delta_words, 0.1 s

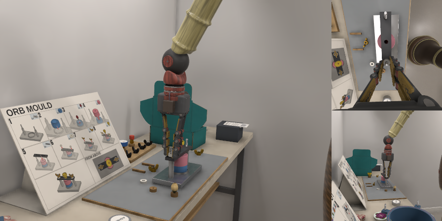R 30 318 1018, 0 100 0, 92 0 -40, 20. Camera 1259, 1 19 98, 100 -4 0

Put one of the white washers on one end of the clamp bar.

R right 1 down 2 tipaway 0 close 5
